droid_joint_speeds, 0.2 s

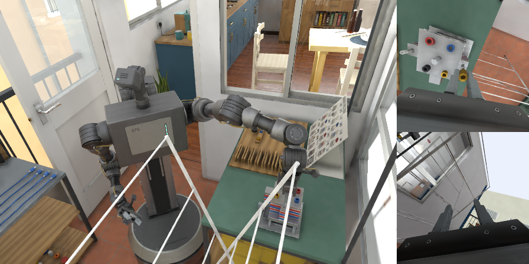R joints -33 -4 0 108 -21 47 116, 344 -174 785, 81 19 55, -31 -67 68, 50. L joints 122 4 133 61 65 49 80, 633 425 986, 0 0 -100, 81 -59 0, 18. Torso joints 624. Base. Camera 1220 -91 1862, -77 23 -59, 33 94 -6

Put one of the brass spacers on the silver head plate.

[0.00, 0.00, 0.00, 0.00, 0.00, 0.00, 0.00, 0.54, -0.02, 0.00, 0.00, 0.00, -0.01, -0.02, -0.01, 1.00, 0.000, 0.000, 0.000, 0.00]
